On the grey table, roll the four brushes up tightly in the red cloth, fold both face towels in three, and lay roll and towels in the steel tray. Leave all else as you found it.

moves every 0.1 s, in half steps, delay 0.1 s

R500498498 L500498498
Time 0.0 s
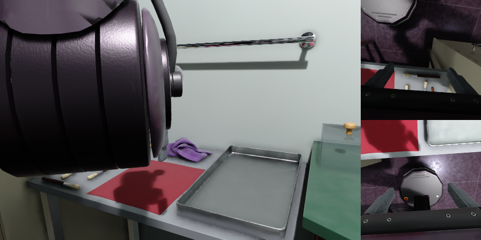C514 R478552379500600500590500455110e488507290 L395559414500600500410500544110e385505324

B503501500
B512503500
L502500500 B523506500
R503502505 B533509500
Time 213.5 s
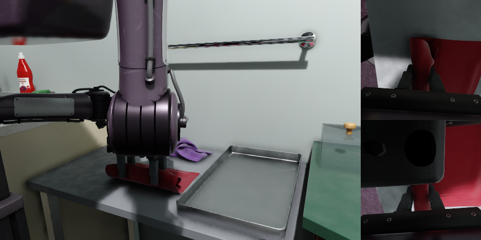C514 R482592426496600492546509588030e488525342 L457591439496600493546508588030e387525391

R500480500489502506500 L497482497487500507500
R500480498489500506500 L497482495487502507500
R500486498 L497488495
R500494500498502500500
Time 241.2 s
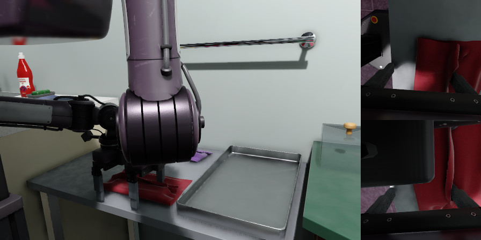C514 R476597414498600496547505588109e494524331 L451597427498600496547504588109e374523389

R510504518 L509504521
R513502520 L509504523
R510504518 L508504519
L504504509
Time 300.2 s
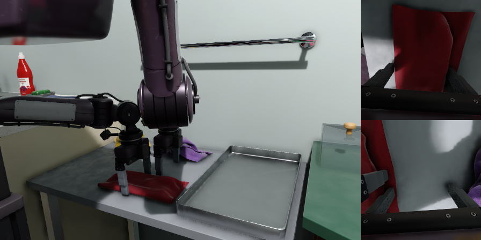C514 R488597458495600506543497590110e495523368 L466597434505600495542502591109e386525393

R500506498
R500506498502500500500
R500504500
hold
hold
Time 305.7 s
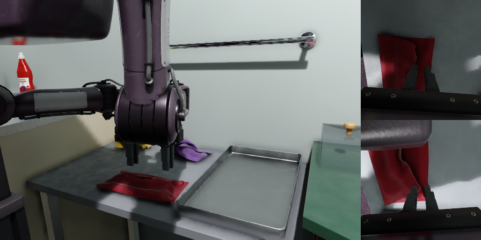C514 R489587438496600493543508590014e488525353 L460587450497600492542509590014e395525396

hold
R500500498 L500500498500500500506
R500508498 L497506497
R500516498500498500500 L497514495502500500500
R502518498 L497518495504500499500
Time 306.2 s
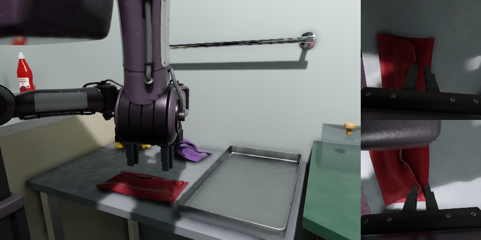C514 R489588438496600493543508590014e488525353 L460588450497600492542509590014e394525396

R499516496 L497516495504498499500
R499514496 L495514495
R497514497 L497514497
R498514498 L499514496
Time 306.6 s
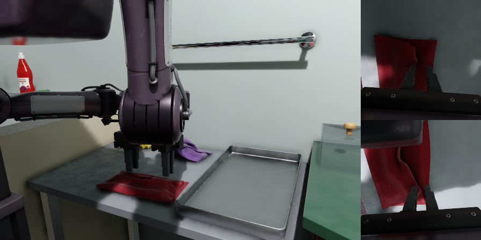C514 R489591438496600492542509590014e490525353 L460591449497600494542507591020e392525397

R500514498 L499512496
R499512496 L499512496
R499512496 L498512498
R499510496500500498500 L498510498
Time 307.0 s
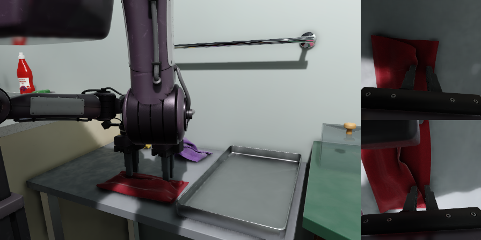C514 R488595437496600492542508590014e491525354 L460595449497600494542507591020e391526397

R499508496 L500508498
L499508496
hold
hold
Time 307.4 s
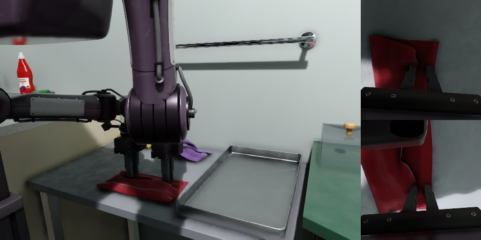C514 R488596437497600492542508590014e492525354 L459596449497600494542507591020e391525398

hold
hold
hold
R498498498
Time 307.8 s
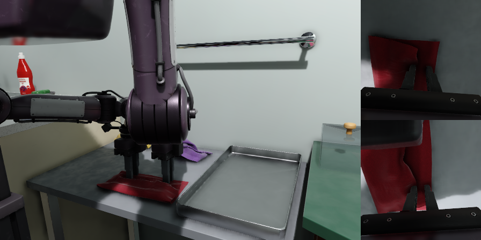C514 R488597437497600492542508590014e492525354 L459597449497600494542507591020e391526398

R498498498
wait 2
R500500498 L500500498
R500502498 L500502498
R500506498 L500504498
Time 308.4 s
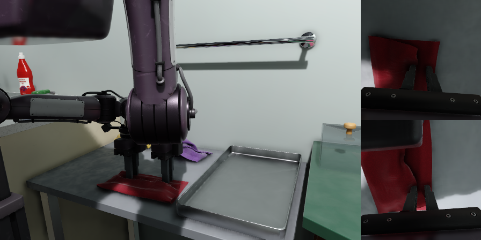C514 R488597437497600492542508590014e492525354 L459597449497600494542507591020e391526398

R500506498 L498506498
R499506496502500500506 L498506498500500500505
R497506495 L497506497
R496504491502500500512 L497506495502500500509
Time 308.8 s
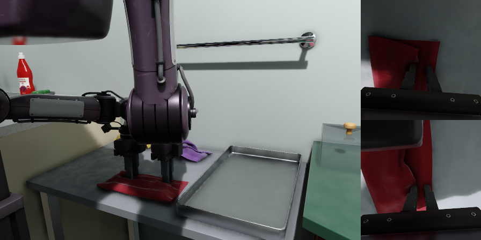C514 R488597437497600493542507591014e493525353 L459597449497600494542506591020e391525398

R495504489 L496504493
R498506490502500500506 L494504493500500500504
R498506490 L494504491
R498504490500500498505 L496504493500500500504
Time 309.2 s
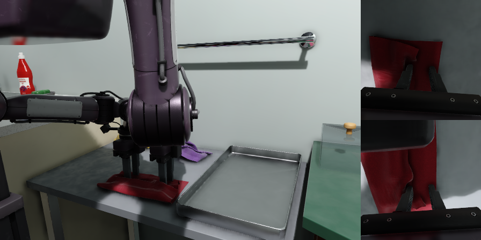C514 R487597436498600495542506591032e493525351 L459597448498600496542505591033e389525398

R495504489 L496504493
R495504489500500500506 L496504493500502500504
R497506488 L496506491
R497506488500500500506 L496506491500500500505
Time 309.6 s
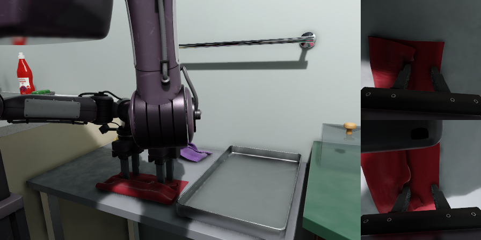C514 R487597435499600496542504591043e494525349 L459597447498600496542504591041e388525397

R497504488 L494504491
R498504490
L497504495
hold
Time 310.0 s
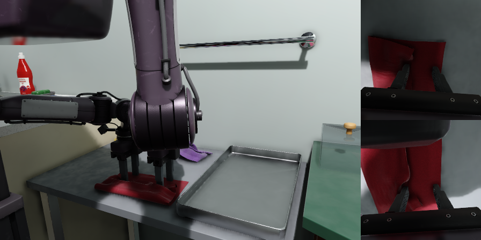C514 R486597433499600497542503591050e494525348 L458597446499600497542503591046e387525397

hold
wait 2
R499506496 L497506497
R499506494498500500505 L497506495500500502505
R498506492 L496506493
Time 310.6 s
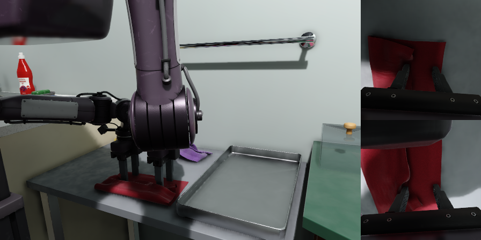C514 R486598433499600497542503591050e494525348 L458597446499600497542503591046e387525397

R496504491498500500510 L496506491498500500510
R495504489 L494506491
R498504490500500500515 L494506493500502500505
R498504490 L494506491
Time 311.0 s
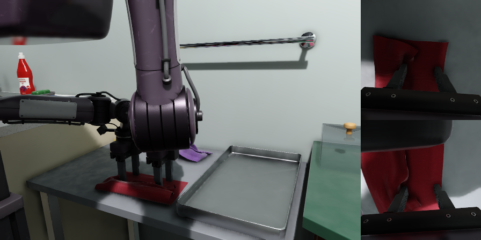C514 R486597432499600497542503591060e494525347 L458597445499600497542503591056e386525396

R498504490498500500505 L494506491498500500505
R498504490 L494506489
R496504491498500500505 L496506491498500502505
R496504491 L496506491
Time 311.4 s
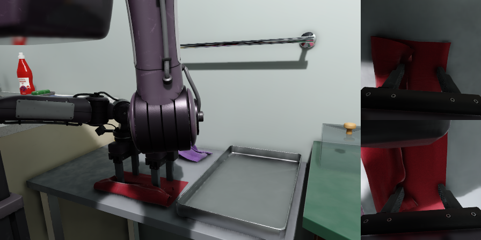C514 R485597431499600498542502591070e495525345 L457597444500600498542502591066e384525396

R498504490500500500505 L494508491498500500506
R498504490 L494506489
R498504490
hold
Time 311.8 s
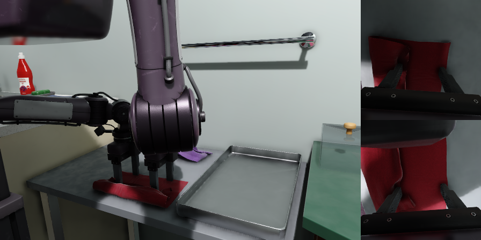C514 R485598430499600499542502591080e495525344 L457597443500600498542502591075e383525395

R499504494
hold
hold
hold
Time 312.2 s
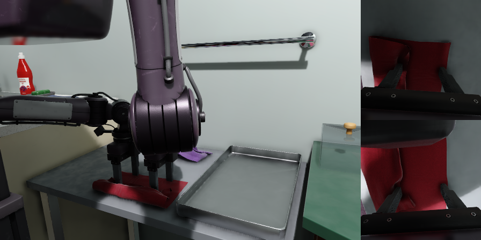C514 R485598430499600499542502591080e495525344 L457597443500600498542502591075e383525395

hold
R499500496 L497502495
R499498496 L497500495
R499498496 L497498497
hold
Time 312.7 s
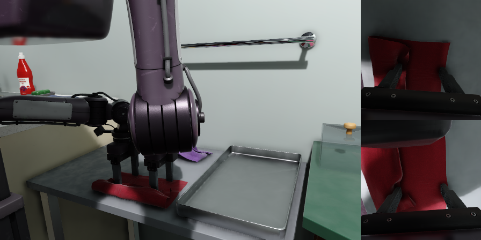C514 R485597429499600498542502591080e495525344 L457597442499600498542502591076e383525395

hold
L500500498
hold
hold
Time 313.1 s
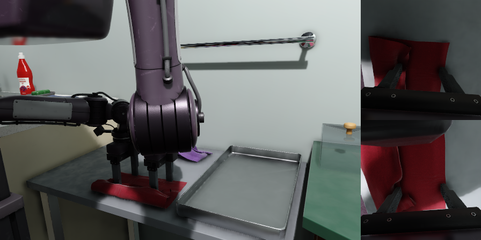C514 R485597429499600498542503591080e495525343 L456597442499600497542503591076e383525395

hold
R500500500
hold
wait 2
R498490498500500500490 L502490498500500500492
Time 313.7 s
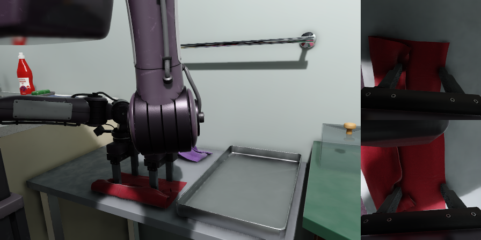C514 R485597429499600498542503591080e495525344 L456597442499600498542503591076e383525395

R496480501 L502480500
R496478501498502498489 L502480500
R498484500 L502486500
R500490502500500500500 L502490502500500502487
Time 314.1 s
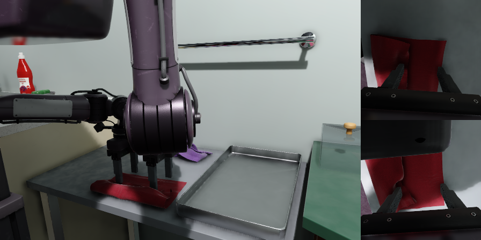C514 R484594430499600497542503590072e493525344 L457594442499600497542503591068e384525394

R500494502500500500486 L503494505
R503498505 L503498505
R504498507 L503498505
L503498503
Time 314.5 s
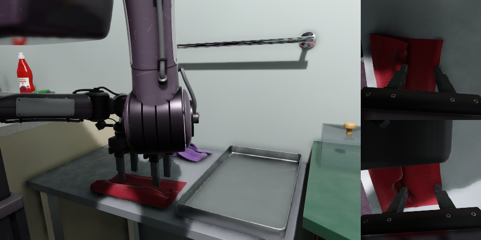C514 R485593431499600497543503590055e493525345 L458593443498600497542503591055e385525395

hold
hold
R500504498500500502511 L497504497
R499510496 L497510495
R497512495 L497512495498500498500
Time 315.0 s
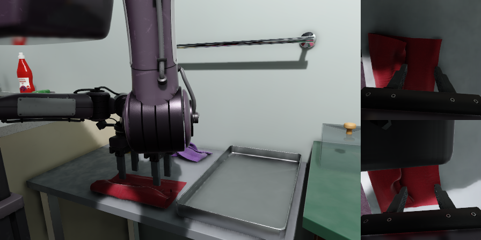C514 R485593431499600497543504590055e493525345 L458593444498600498542503591055e385525395

R499512494 L497512495
R499512496 L497512495
R499510496 L497510497
R499506496
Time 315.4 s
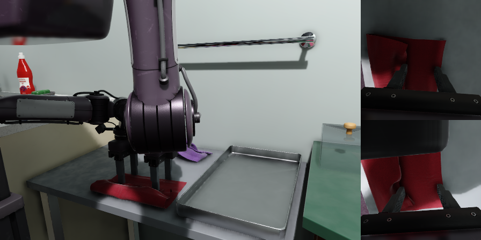C514 R485596430498600497542504590066e493525345 L457596443499600496542504591055e385525395

hold
L500500498
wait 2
R500500498 L500500498
R500502498 L500504498
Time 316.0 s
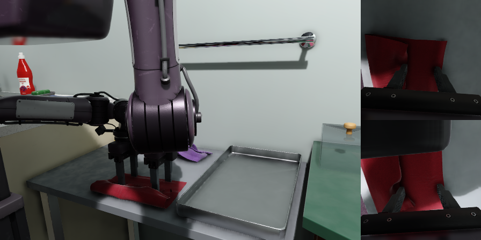C514 R485597430498600497543504590066e494525345 L457597443499600496542504591055e385525395

L498506498
R500502500 L498506498500502500503
R500502502 L500506500500502500503
R501504504 L500506502498500500503
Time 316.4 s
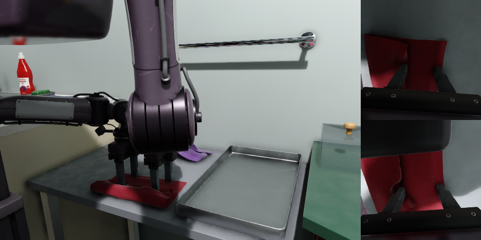C514 R485597430498600497543504590066e494525345 L457597443499600497542503591055e385525395

R502504508 L501504506
R504504509 L504506507498500500497
R506504511 L505506511
R507506513 L505506513498500502503
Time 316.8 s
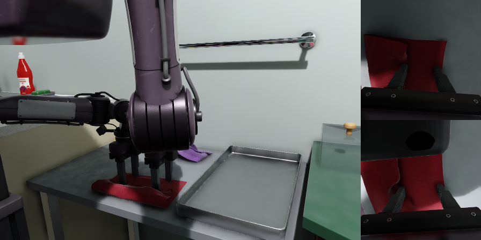C514 R485597432499600497543503590066e494525346 L458597444499600497543503590054e386525396

R510506516 L508506517
R510504518 L508506517
R506504511 L505506511
hold
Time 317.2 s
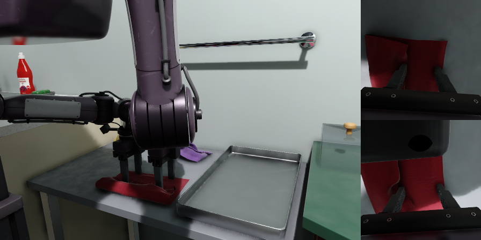C514 R487597435499600497542503591066e494525350 L460597448499600497543503590057e389525398

hold
hold
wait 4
R500506498500500500504 L497506497498500500504
R499506496 L497506495
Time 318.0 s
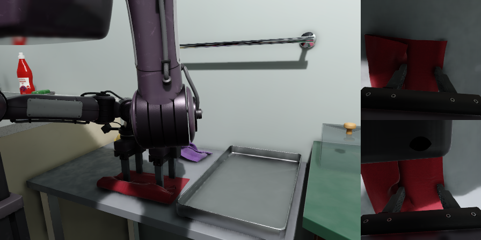C514 R487597436499600498542503591066e494525350 L460597448499600497543503590057e389525399

R497504495498500502508 L494506493498500500508
R496504493 L494506493
R496504491498500500510 L494506493498498500504
R496506493 L494506491
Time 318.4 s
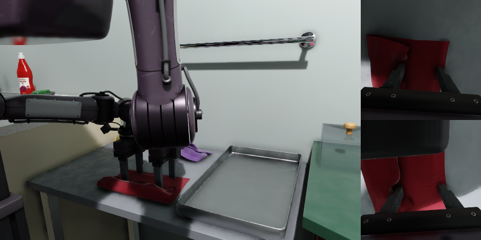C514 R487597435498600498542502591077e494525349 L460597448500600497543503590069e388525398

R496506493498500500504 L494506491498500502504
R496506491 L494506491
R496506491498500500504 L494508491498500500504
hold
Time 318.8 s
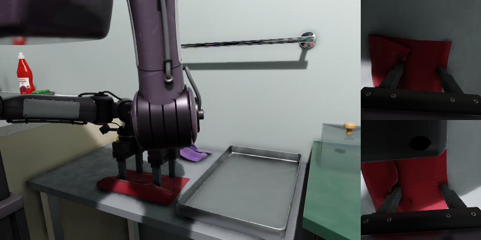C514 R487598435499600499542502591081e495525349 L459597447499600498543502590073e387525398

R498506492 L494506491
hold
hold
L497506495
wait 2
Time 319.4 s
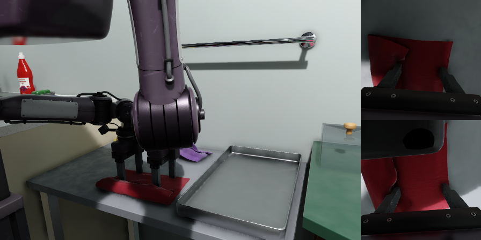C514 R486598434499600499542501591085e495525348 L459597446500600498543502590077e387525397

L497508495
R498506492496500501503 L497508495498500502504
R496506491 L496506493
R496506491498500502507 L494506491496500501508
R498506490 L494506489
R498506490496500501505 L494508491498500500506
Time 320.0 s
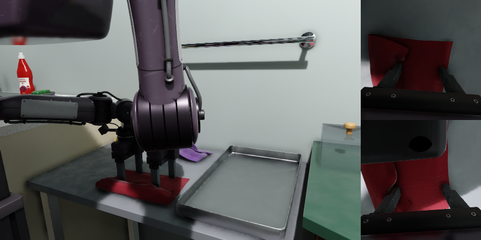C514 R486598434499600499542501591091e495525347 L459597446500600498542502591083e386525397

R496506491 L496508493
R496506491498500500505 L496506491498500502505
L494506489
R496506491498500500505 L494506491500500500505
